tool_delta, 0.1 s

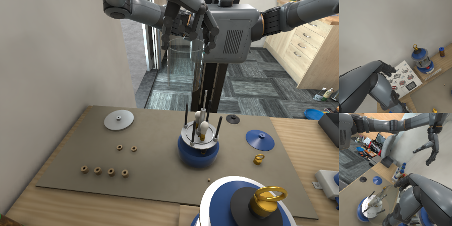R 36 140 405, -1 100 0, 99 1 -15, 85, tips 16 -3 124, 28 99 126, 6 99 125, -14 43 57. L 322 62 316, 0 100 1, 8 -1 100, 96, tips 17 13 122, 29 -106 123, 6 -107 125, -18 -107 121. Base. Camera 562, -1 66 75, 100 2 0

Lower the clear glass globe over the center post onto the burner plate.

R502541478500500485485t501526501i499489502m500484500r500499500 L500500500 B500500500
